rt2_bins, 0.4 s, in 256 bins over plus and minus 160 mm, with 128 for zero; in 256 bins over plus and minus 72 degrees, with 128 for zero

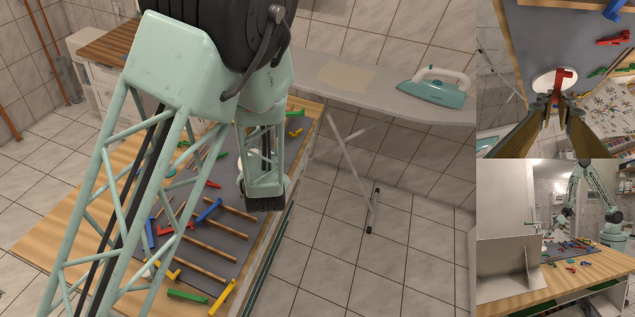R 787 -171 956, 79 12 -61, 12 93 34, 13. Base. Camera 70 -247 1726, 68 15 -72, 24 -97 3

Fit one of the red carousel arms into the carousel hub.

0 140 107 168 179 115 124 255 128 128 128
